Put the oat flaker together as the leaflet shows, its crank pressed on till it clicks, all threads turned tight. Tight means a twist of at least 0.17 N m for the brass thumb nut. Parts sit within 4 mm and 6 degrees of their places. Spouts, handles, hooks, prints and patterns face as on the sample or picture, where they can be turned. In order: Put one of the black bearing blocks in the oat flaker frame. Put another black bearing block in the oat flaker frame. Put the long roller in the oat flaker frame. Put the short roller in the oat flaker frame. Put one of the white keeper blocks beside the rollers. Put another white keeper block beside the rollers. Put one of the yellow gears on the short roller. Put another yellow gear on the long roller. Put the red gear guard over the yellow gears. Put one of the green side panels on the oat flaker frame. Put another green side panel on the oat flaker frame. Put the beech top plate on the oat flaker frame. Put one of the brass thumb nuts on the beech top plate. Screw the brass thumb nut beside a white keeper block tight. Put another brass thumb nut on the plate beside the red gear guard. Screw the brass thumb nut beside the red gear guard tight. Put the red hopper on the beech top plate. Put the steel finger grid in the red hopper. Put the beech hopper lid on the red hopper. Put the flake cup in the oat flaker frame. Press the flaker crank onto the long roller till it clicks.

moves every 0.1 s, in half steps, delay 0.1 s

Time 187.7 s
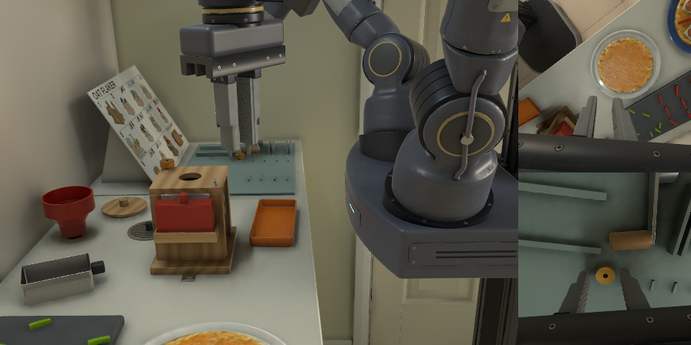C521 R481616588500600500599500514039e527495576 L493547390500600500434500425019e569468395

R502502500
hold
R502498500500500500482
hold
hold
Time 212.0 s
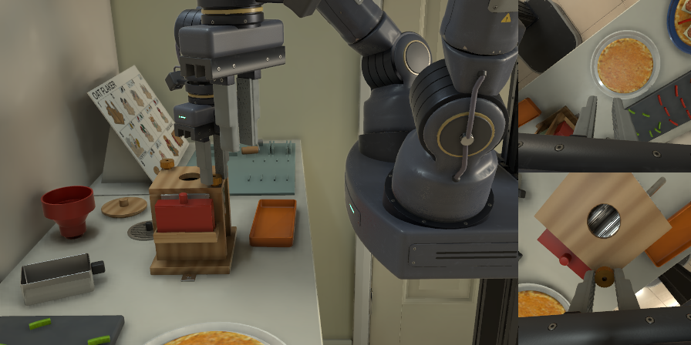C521 R478581451500600499580500561024e513484511 L493547389500600500434500425019e569468394

R503498503500616500500
R503498503500616500500
R503498503500616500500
R503498503500616500500
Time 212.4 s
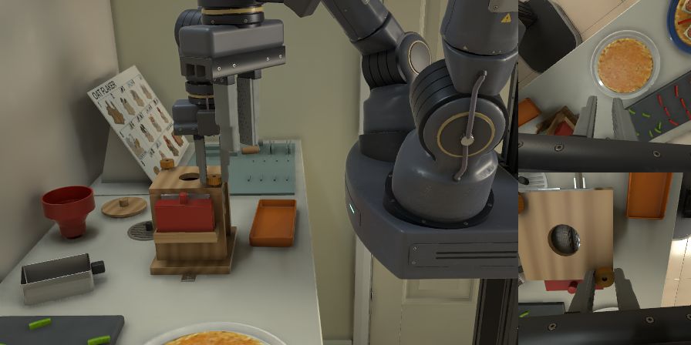C521 R478581451499600500598500482024e519481506 L493547389500600500434500425019e569468394

R503498503500618500500
R503498503500618498500
R503498503500618498500
R503498503500614500500
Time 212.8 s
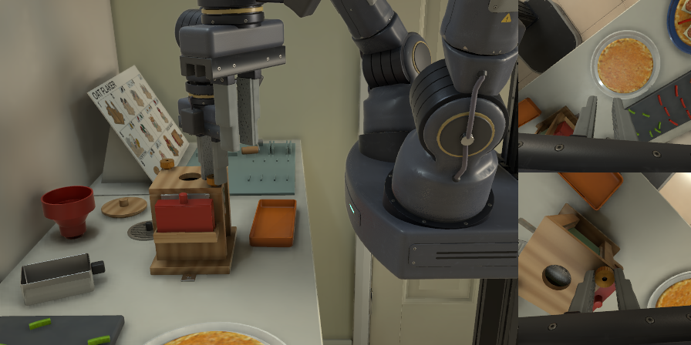C521 R478581451500600500552500415024e524480500 L493547389500600500434500425019e569468395

R503498503500616500500
R503498503500616500500e530498462
R503498503498618500500
R502498501498616500500
